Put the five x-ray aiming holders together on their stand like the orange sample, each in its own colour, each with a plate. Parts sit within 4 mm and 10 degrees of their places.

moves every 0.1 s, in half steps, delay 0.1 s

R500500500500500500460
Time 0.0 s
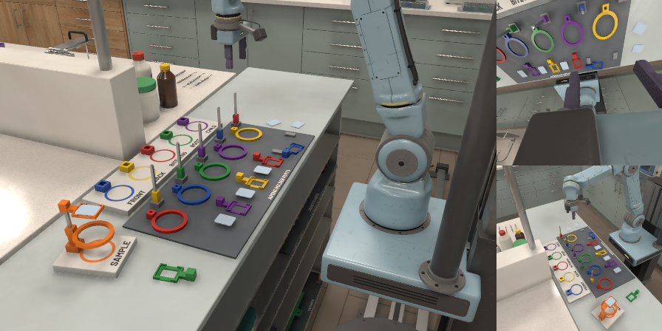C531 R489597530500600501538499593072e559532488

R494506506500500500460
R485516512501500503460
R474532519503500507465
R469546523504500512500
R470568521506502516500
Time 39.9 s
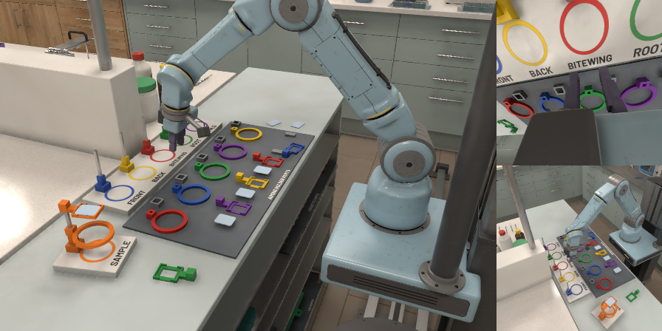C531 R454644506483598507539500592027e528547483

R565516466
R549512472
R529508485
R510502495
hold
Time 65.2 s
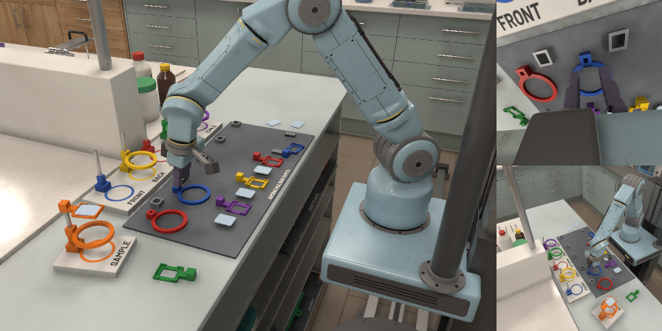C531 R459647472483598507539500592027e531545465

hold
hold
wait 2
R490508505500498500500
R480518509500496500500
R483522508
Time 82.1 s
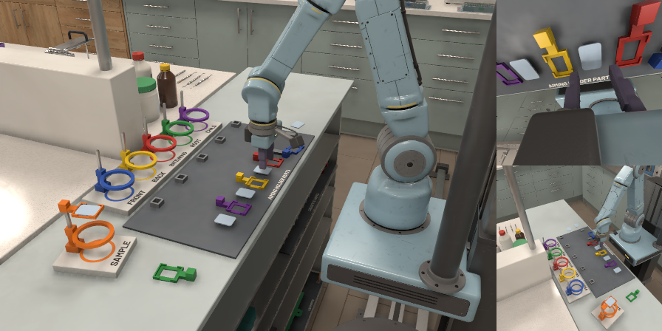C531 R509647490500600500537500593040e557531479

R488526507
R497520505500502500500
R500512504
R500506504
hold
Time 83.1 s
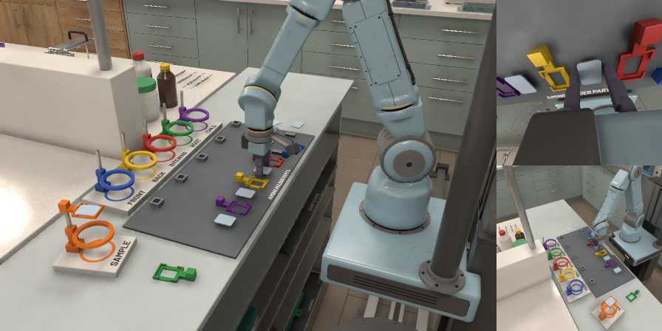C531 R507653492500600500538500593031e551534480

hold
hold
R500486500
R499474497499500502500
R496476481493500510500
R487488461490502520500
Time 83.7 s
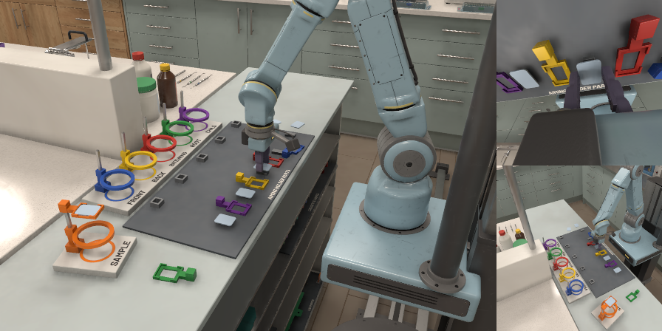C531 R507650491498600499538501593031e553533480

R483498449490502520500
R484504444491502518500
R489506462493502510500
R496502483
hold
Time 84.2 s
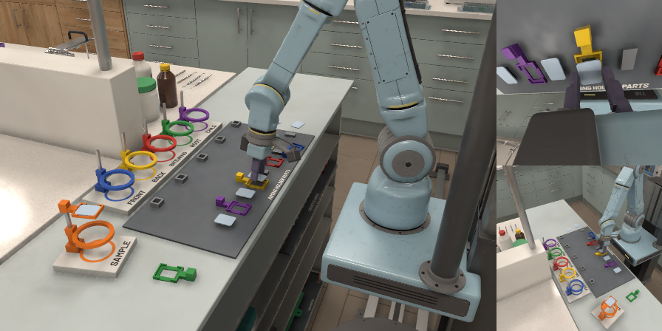C531 R503650480485598492538514591031e557531479

hold
hold
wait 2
R498508499502498501500
R497514501
R497514501
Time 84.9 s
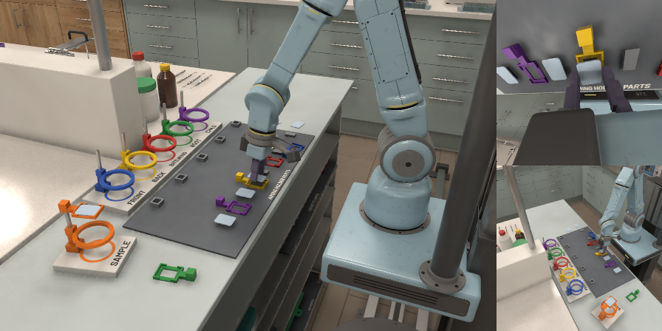C531 R503650480484598492538514592031e556532479

R500510500
R504504498
R509502497499498497500
R508502498494498487500
R503504499491498480500
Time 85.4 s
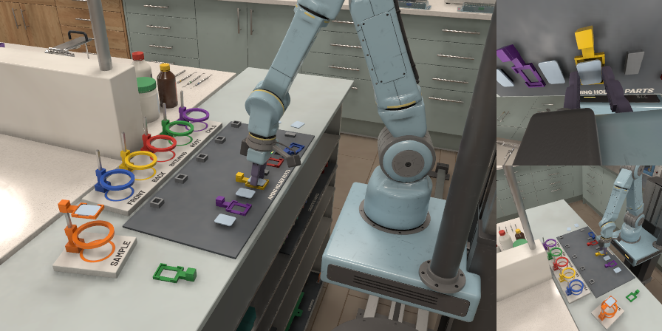C531 R504652479485599492537513592031e554532480

R500504504495498485500
R503502507502498494500
R502506504513500494500
R502510501523500491500
R499506497516500494500
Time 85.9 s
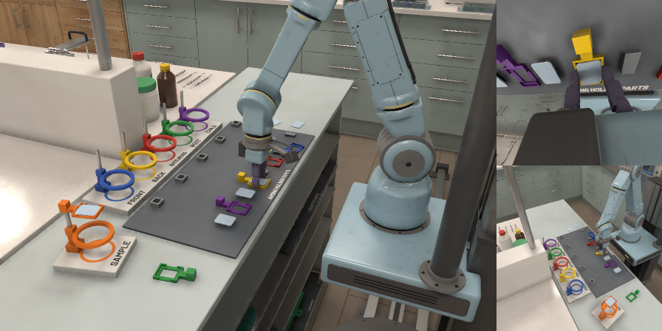C531 R505654480497600492537509592031e550534479

R500502500506500499500
hold
hold
R498500499500500500505
hold
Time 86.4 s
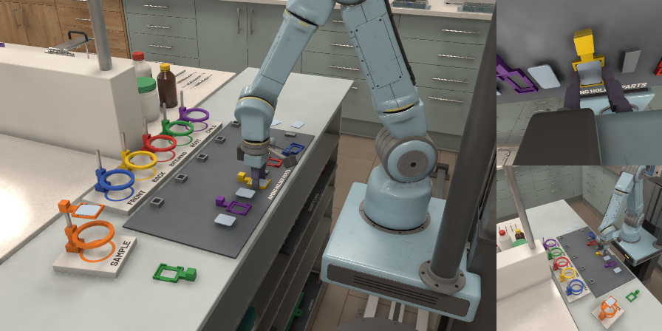C531 R505654480499600499537501593031e549534475

hold
hold
hold
hold
R500492500503500507500
R496484502504500512490
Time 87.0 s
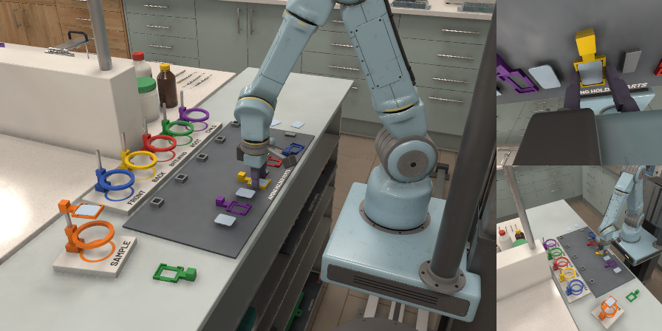C531 R504654480499600500537501593036e549534475

R486484507507500514500
R471492515507500514500
R463500521506500516500
R463504524506500513500
R471506519505500508500
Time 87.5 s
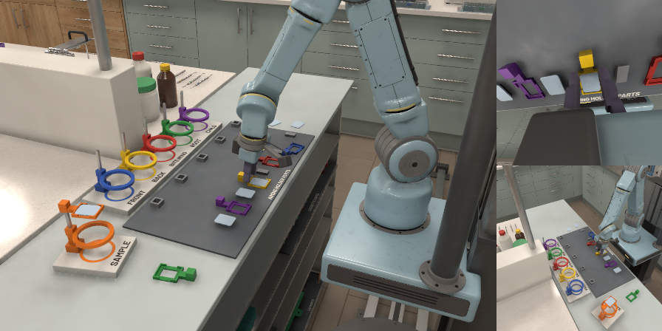C531 R498652484485599506537500593026e551533474

R484508514
R493504507
hold
hold
R502502501500500500474
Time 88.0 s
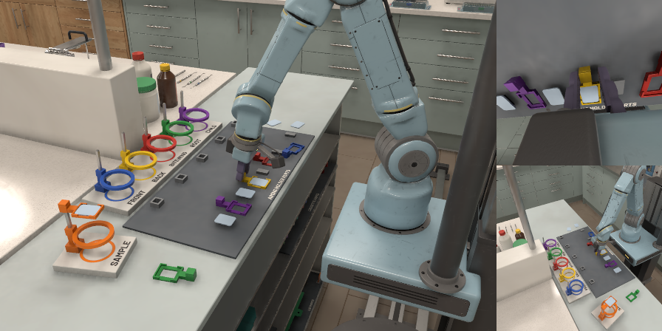C531 R495653486483598507537500593026e548535474

hold
R500500500
hold
hold
hold
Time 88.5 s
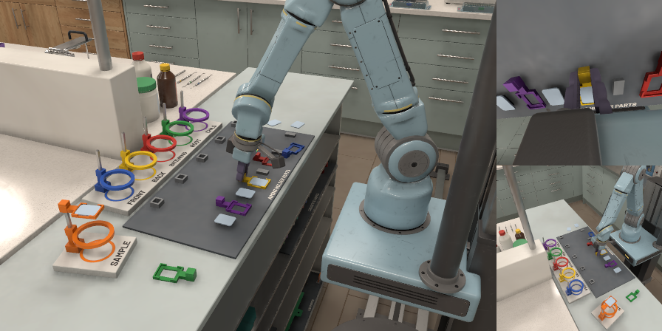C531 R495653486483598507537500593015e548535474

R496490500
R484478502
R457470508
R429464514
R413462517
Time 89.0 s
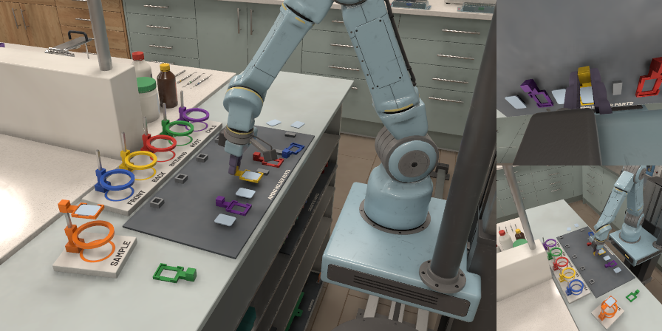C531 R488648487483598507537500593015e549534474

R407458519e464518501
R404458519
R404458519499502502500
R404458519
R404458519
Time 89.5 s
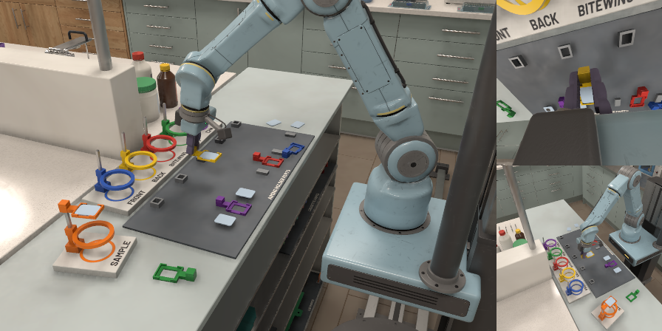C531 R462636493483598507538500593015e539539476

R405460518500500500500
R404458519
R403458521500502500500
R407458519
R418464516
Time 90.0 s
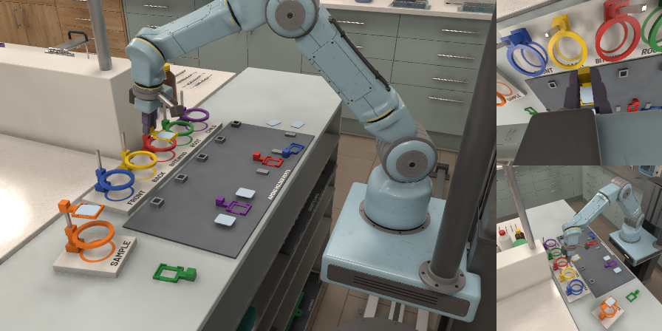C531 R437625498484598507539499592015e524550478

R437472512
R464484508
R483494504
hold
hold
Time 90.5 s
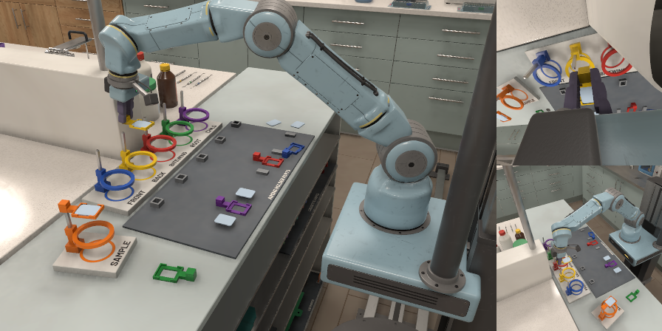C531 R425620500484598507539500592015e513560481

hold
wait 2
R499502487502500508500
R496508476503500514500
R496510476502500511500
R493512486
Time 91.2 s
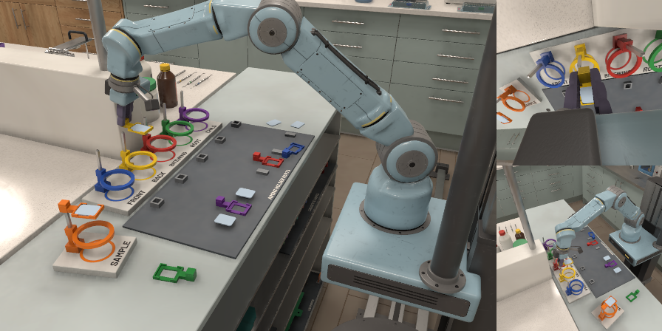C531 R424621497477597509539501592015e515558479

R495514492
R498516499
R499518502502500501500
R499518502
R500514500501500503500
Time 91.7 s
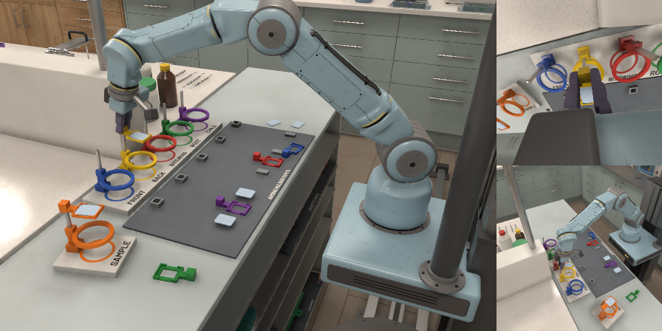C531 R423625496476597509539501592015e515558478

R500508500502500504500
hold
hold
R500500500
hold
R500500500500500500511
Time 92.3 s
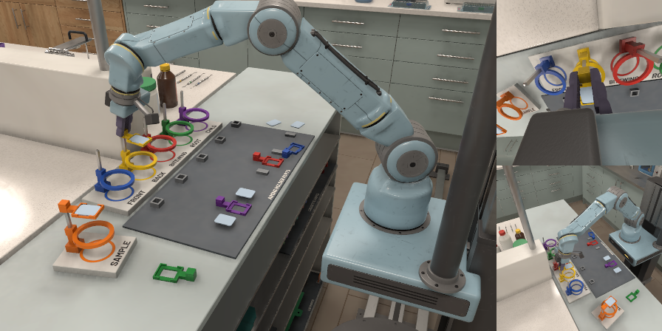C531 R423627496474596511539500592015e515558477

hold
hold
hold
hold
hold
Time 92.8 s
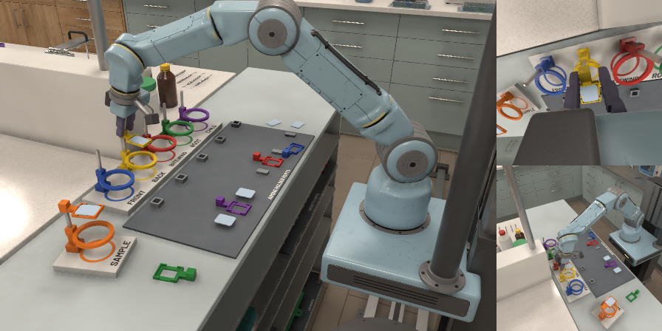C531 R423627496474596511539500592026e515558477

R510492492
R520484484500500500514
R532484480
R542494479
R564506475498500496500
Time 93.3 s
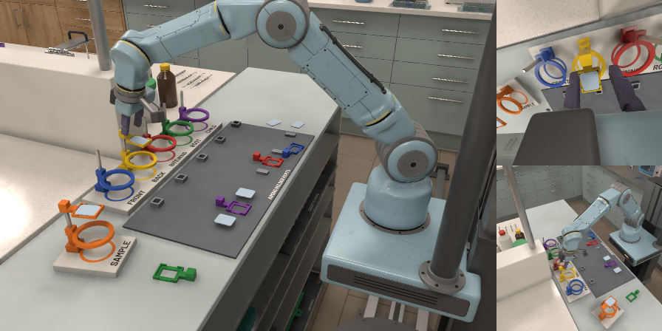C531 R428624493474596510539500592040e519554476

R584516466497498493500
R594522461497498491500
R598526463496500488500
R599526461495500485500
R599524461495498485500
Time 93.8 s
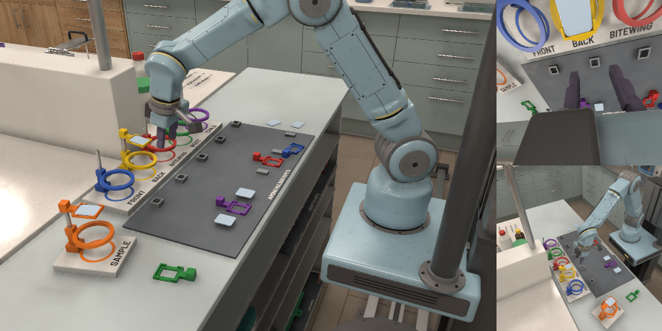C531 R452629483481598507538501592040e533543472

R599526461494498487500
R596526462494500487500
R598528463497500486500
R596528462497498486500
R595534464496498488500
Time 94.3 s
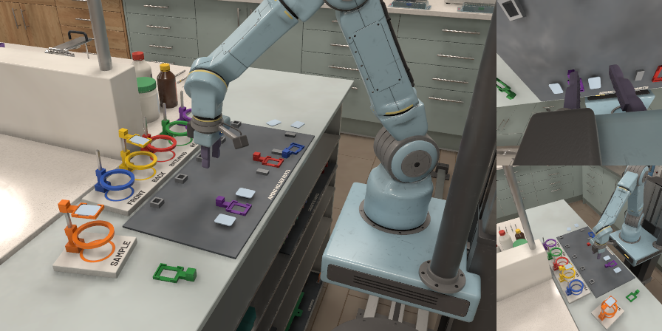C531 R479637473493600503538500593040e546536470

R591538466495500490500
R570538473497500493500
R548536481
R525526490499500497500
R509512497
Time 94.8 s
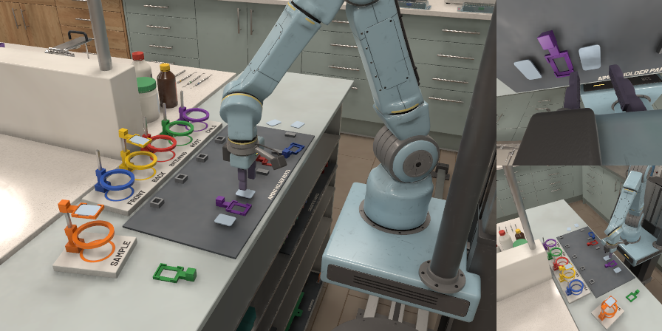C531 R498647465499600500537500593040e552533468

hold
hold
hold
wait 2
R491512503
R484524506
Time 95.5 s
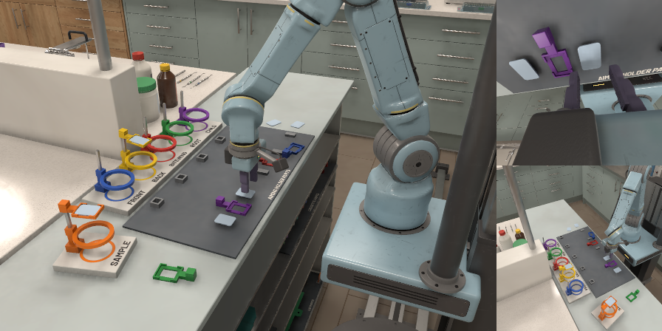C531 R499647465500600500537500593040e551534468

R488526504
R498518503
R500510504
R501506506
hold
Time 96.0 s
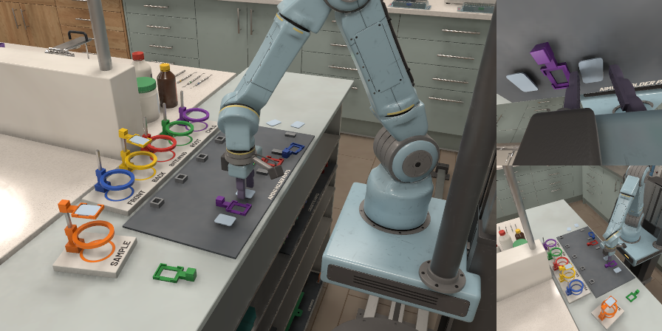C531 R496653466500600500537500593040e545536468

hold
R500500500500500500489
hold
hold
R500500500500500500497
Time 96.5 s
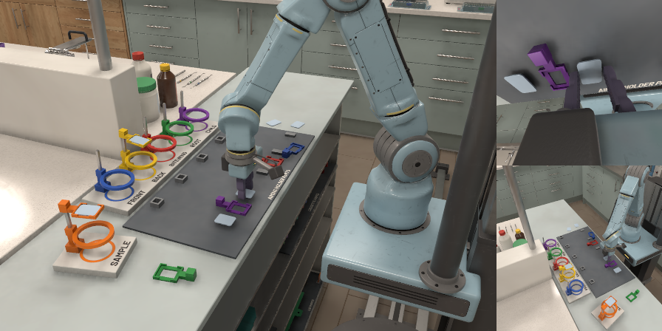C531 R497653467500600500537500593031e545536468

hold
hold
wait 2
R500486500
R498474496499500502500
R493478481495502511500
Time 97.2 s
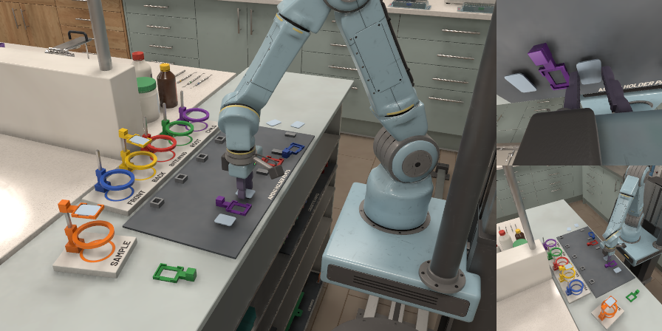C531 R496652467500600500537500593030e546536468

R488488464491502518500
R486498448490502520500
R485504443490502520500
R490506460493502510500
R496504483
